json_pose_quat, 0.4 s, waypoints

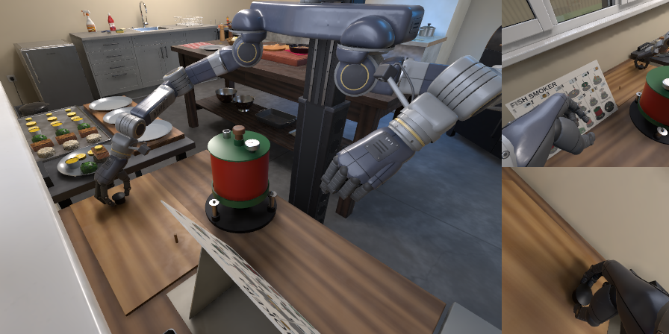R 624 -243 28, -1 0 -100, 99 16 -1, 39, tips 15 20 124, 24 74 125, 6 74 125, -10 40 65, -21 39 59. L 367 348 282, -8 -37 -93, -98 20 0, 10, tips 15 -29 125, 16 -65 126, 6 -43 74, -10 -40 66, -22 -39 60. Base. Camera 741 526 582, -56 -61 -56, -74 67 0
{"right": {"position": [0.624, -0.243, 0.028], "rotation": [0.002, -0.646, -0.763, 0.002], "gripper": 0.039, "thumb": [0.015, 0.020, 0.124], "index": [0.024, 0.074, 0.125], "middle": [0.006, 0.074, 0.125], "ring": [-0.010, 0.040, 0.065], "little": [-0.021, 0.039, 0.059]}, "left": {"position": [0.367, 0.348, 0.282], "rotation": [0.148, 0.620, -0.761, 0.119], "gripper": 0.010, "thumb": [0.015, -0.029, 0.125], "index": [0.016, -0.065, 0.126], "middle": [0.006, -0.043, 0.074], "ring": [-0.010, -0.040, 0.066], "little": [-0.022, -0.039, 0.060]}, "base": [0.000, 0.000, 0.000]}

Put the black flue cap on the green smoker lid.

{"right": {"position": [0.624, -0.243, 0.026], "gripper": 0.027, "thumb": [0.015, 0.025, 0.124], "index": [0.024, 0.067, 0.125], "middle": [0.006, 0.066, 0.125], "ring": [-0.010, 0.040, 0.067], "little": [-0.021, 0.039, 0.060]}, "left": {"position": [0.368, 0.348, 0.282], "gripper": 0.011, "index": [0.015, -0.065, 0.126], "ring": [-0.010, -0.040, 0.067], "little": [-0.021, -0.039, 0.059]}}
